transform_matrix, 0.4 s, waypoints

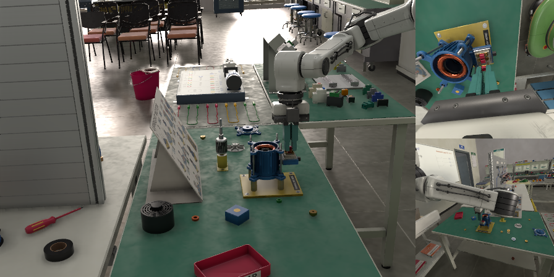R 685 -110 868, 0 10 -100, -100 1 0, 9. Base. Camera 916 1110 1369, 0 -93 -36, -100 2 -5
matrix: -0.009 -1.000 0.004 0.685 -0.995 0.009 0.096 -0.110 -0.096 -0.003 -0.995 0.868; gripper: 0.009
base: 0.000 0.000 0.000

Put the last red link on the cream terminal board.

matrix: -0.011 -1.000 0.006 0.685 -0.987 0.012 0.157 -0.110 -0.157 -0.004 -0.988 0.856; gripper: 0.000
